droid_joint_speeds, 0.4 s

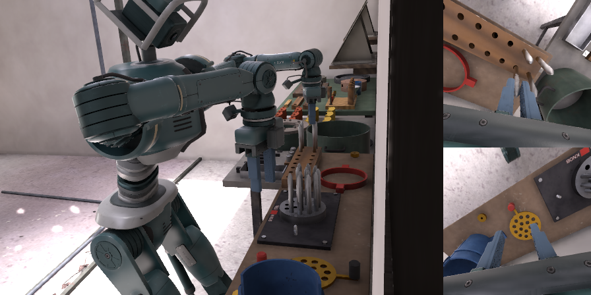R joints 121 59 -108 121 -73 89 -102, 374 -232 200, 1 0 -100, 30 95 0, 44. L joints 99 85 -94 107 -88 96 -144, 379 448 147, -1 1 -100, -26 97 2, 11. Torso joints 406. Base. Camera 585 -1039 540, -33 90 -30, 94 32 -8

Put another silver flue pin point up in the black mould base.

[0.00, 0.00, 0.00, 0.00, 0.00, 0.00, 0.00, 0.60, 0.36, -0.21, -0.18, 0.27, 0.19, 0.11, 0.49, 1.00, 0.000, 0.000, 0.000, 0.000]
